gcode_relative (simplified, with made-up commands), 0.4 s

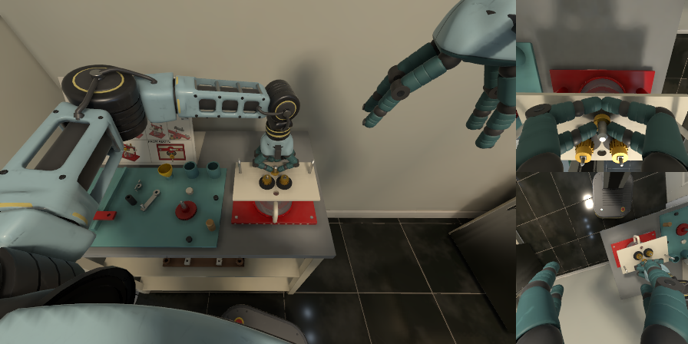R 403 -120 420, 0 0 -100, 0 100 0, 112, tips 19 -66 131, 19 66 131, -19 66 131, -19 -66 131. L 509 93 124, 1 0 -100, 30 -95 0, 0, tips 19 6 109, 19 -7 109, -19 -14 109, -19 14 109. Base. Camera 126 22 585, 60 19 -78, 30 -95 0

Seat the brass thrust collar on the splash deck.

T2 G91 G1 X0.0 Y0.0 Z0.0 A0.0 B0.0 C0.0 S31.4
T2 M100 (thumb) 0.0 16.6 0.6
T2 M100 (index) 0.0 -15.9 1.1
T2 M100 (middle) 0.0 -11.4 1.0
T2 M100 (ring) 0.0 12.0 1.1
